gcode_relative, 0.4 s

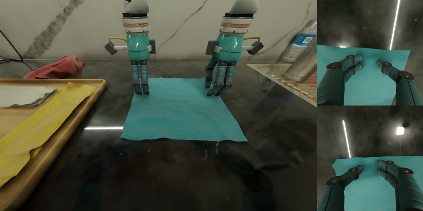R 484 -170 867, -1 -1 -100, -100 -1 1, 29, tips 0 -23 145, 12 23 146, -12 23 146. L 490 48 867, -1 -2 -100, 100 0 -1, 30, tips 0 23 145, 12 -23 146, -12 -23 146. Base. Head 0 42. Camera 191 0 1053, 74 0 -67, 0 -100 0

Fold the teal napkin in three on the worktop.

T1 G91 G1 X-1.6 Y0.2 Z-0.3 A0.0 B0.0 C0.0 S21.6
T1 M100 (thumb) 0.0 4.5 -0.2
T1 M100 (index) 0.0 -5.4 0.1
T1 M100 (middle) 0.0 -4.2 -0.1
T2 G91 G1 X-1.1 Y-0.1 Z-0.1 A0.0 B0.0 C0.0 S21.1
T2 M100 (thumb) 0.0 -6.0 0.1
T2 M100 (index) 0.0 6.0 0.1
T2 M100 (middle) 0.0 4.3 -0.1
